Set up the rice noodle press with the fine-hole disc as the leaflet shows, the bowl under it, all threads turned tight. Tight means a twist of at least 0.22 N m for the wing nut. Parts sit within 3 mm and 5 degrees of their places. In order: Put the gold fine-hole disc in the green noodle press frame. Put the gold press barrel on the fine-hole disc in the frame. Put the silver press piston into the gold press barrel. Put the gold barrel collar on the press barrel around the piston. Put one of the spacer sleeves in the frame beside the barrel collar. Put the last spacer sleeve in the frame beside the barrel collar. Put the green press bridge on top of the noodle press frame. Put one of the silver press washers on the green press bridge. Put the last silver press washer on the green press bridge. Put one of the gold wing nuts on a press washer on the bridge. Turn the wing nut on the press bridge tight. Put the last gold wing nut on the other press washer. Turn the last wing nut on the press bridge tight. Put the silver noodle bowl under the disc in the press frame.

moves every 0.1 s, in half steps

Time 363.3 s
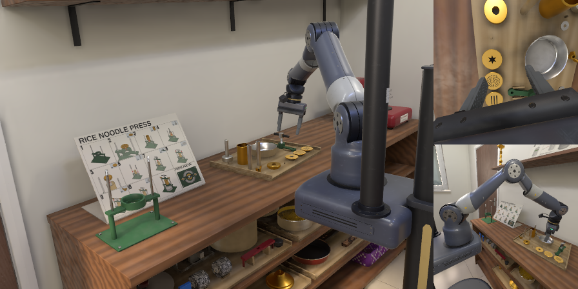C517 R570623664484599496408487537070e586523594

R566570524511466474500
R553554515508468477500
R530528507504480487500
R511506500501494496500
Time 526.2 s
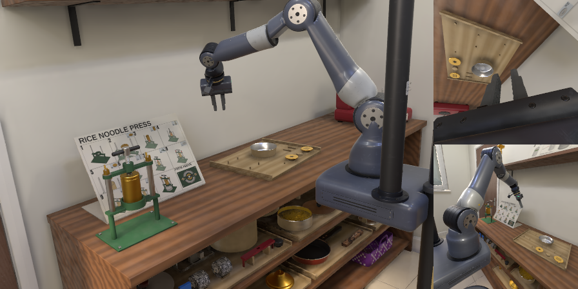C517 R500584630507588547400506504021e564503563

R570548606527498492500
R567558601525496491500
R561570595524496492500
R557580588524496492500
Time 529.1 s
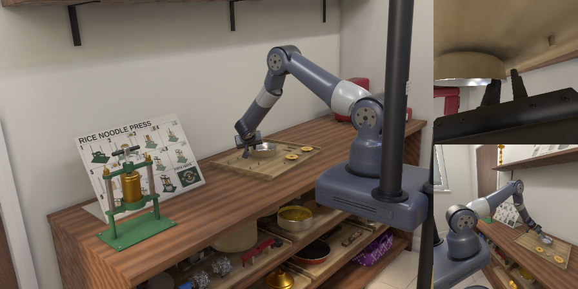C517 R530642683514561578402518503021e556539600

hold
R501498499500500500479
hold
hold
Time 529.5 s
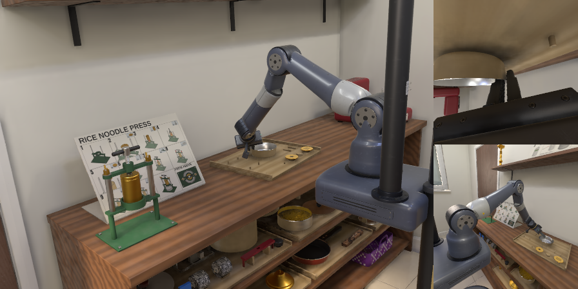C517 R529642683514561578402518503007e556539600

hold
hold
hold
R501494499
R501478499
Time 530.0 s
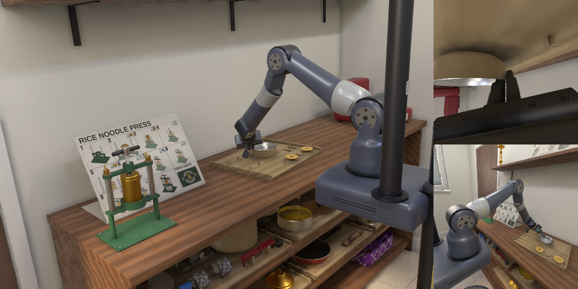C517 R529641683514561578402518503006e556539600

R501456496
R497434477500494500500
R491424452500488500500
R483428420500484500500
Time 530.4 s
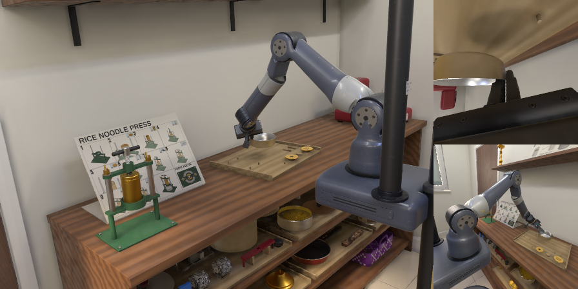C517 R528627676509561579402517497006e559527594

R478446396500482500500
R474468383500480500500
R471486377500478500500
R468498378500478500500
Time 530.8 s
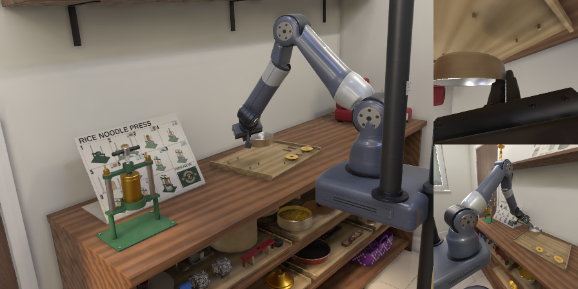C517 R522622650496561579403517482006e559514580

R465500378500478500500
R465500378499476499500
R462500378499474499500
R460500378500474500500
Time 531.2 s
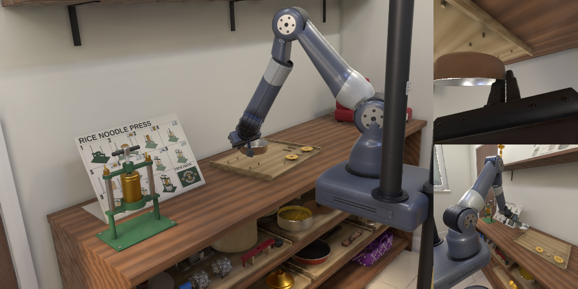C517 R513622624482561577408517464006e556509566

R457500378500474500500
R454500378500474500500
R452500376500474500500
R451500378500472500500
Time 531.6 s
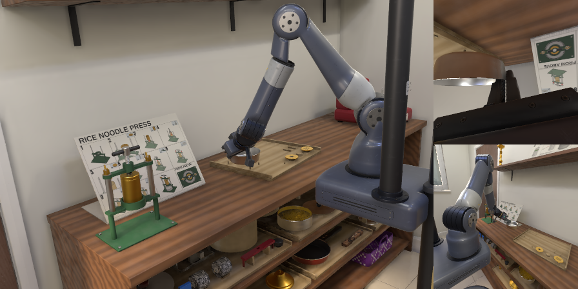C517 R503622597467561572417518447006e553507551

R450500379500472500500
R447500382500472500500
R445500381500472500500
R444500382499474501500
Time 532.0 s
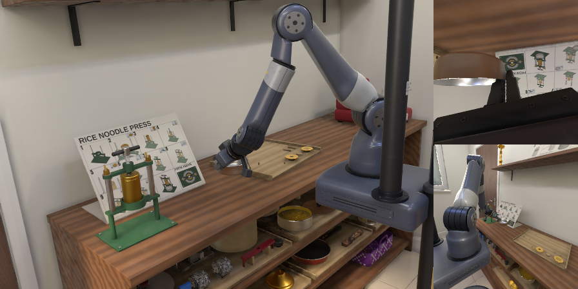C517 R492622571453561564429518432006e551508537

R441500382499472501500
R440500384499472499500
R438498385500474500500
R437498384500474500500
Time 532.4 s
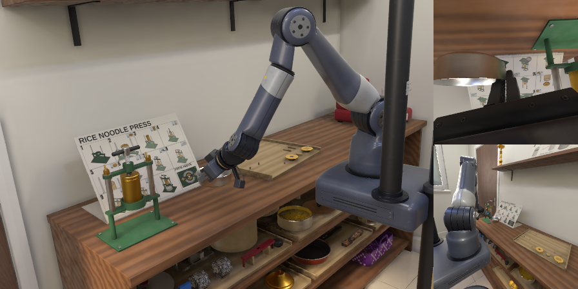C517 R478622545442561554444518419006e550510524

R436498385500474500500
R436498388500474500500
R436500391499476501500
R433508391499476501500
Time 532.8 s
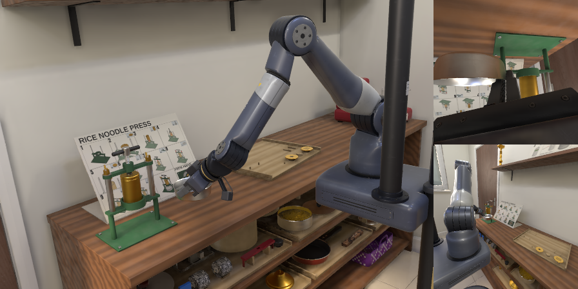C517 R464622520433561542460517410006e547515514

R432518395500478500500
R433532399500478500500
R435544406500480500500
R441552435499484501500
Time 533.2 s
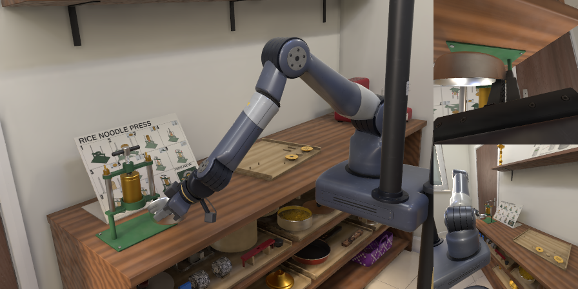C517 R449630499428561532474518405006e541528505

R444556466499486501500
R442544508500490500500
R438528538500494500500
R443516553
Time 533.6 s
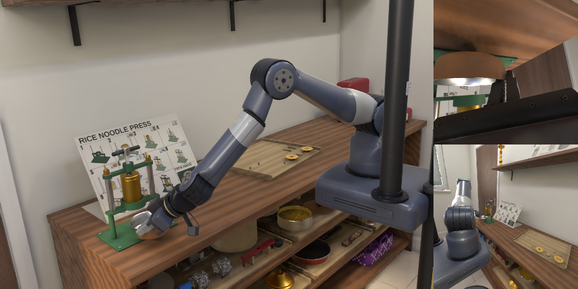C517 R436639501426562527480518404006e534540506

R457508550
R478502532
hold
hold
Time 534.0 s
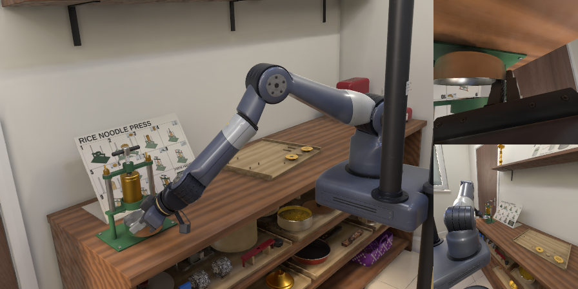C517 R431640506426562527480517404006e531544510

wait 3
R503496503
hold
hold
R501498501
hold
R500498503
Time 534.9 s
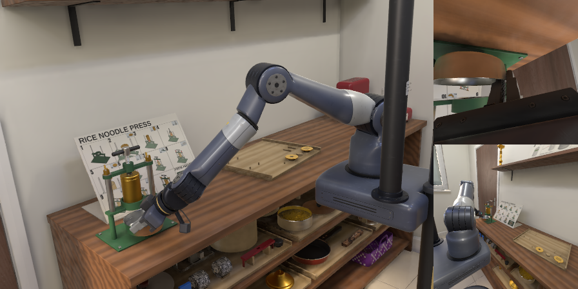C517 R431640507426562527480517404006e531543510

R489502514
R476506527
R471508533503500500500
R472508532
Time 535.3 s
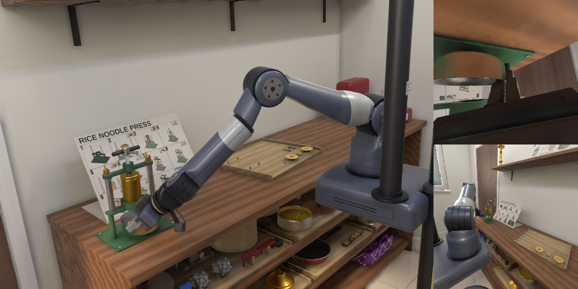C517 R427641511426562527480518404006e529547513

R479506524
R489506514
R496504507
R499506504
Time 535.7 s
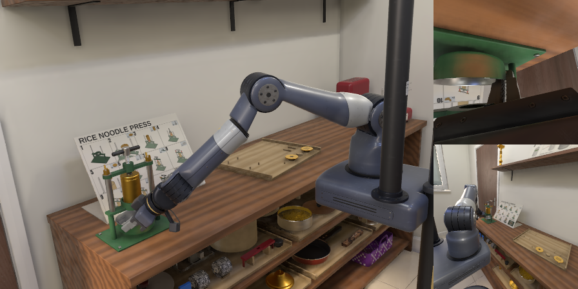C517 R423643515426561528479519404006e527550515

hold
hold
hold
R503498500500500500511
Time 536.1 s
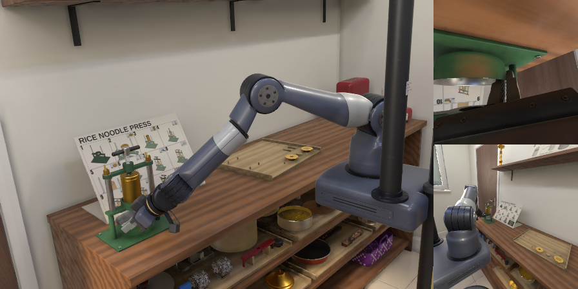C517 R423644515426561528480519404006e527551515

hold
hold
hold
R507494498
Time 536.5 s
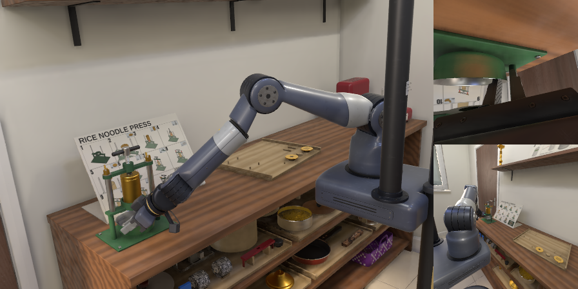C517 R423643515426561528479519404017e527551515

R518484495
R534472485500500497500
R546460472498502493500
R554452461497502489533
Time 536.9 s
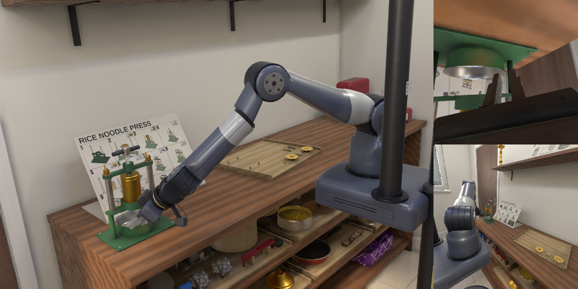C517 R431637510428564528480519404017e530543513

R557450452497504483500
R553454451495504482500
R546460458497504483500
R532472473498502487500
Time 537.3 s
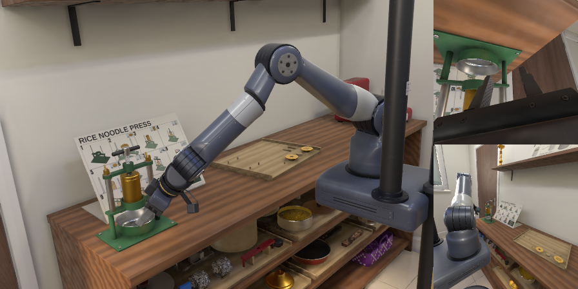C517 R441628501437573528479519404050e537531509

R515488487
hold
hold
hold
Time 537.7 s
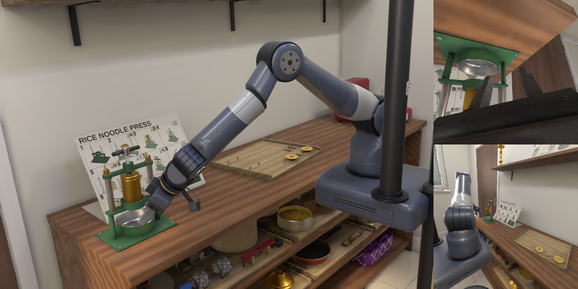C517 R442627500439574527480519404050e538530508

hold
hold
hold
hold
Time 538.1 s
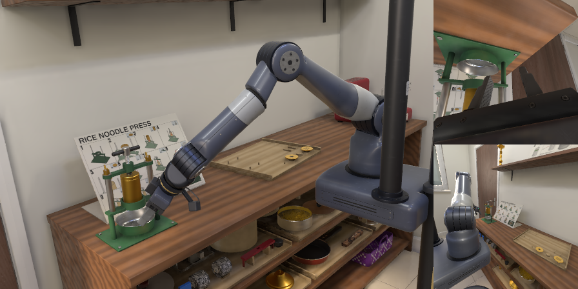C517 R442627500439574527480519404050e538530508

hold
hold
hold
hold
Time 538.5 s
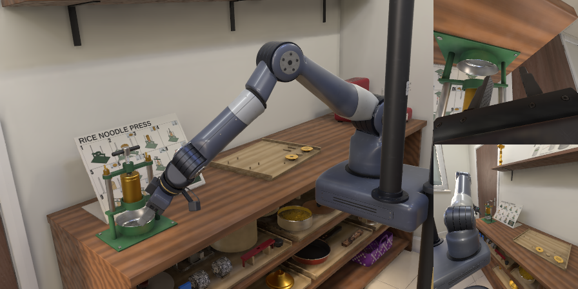C517 R442627500439574527480519404050e538530508

done
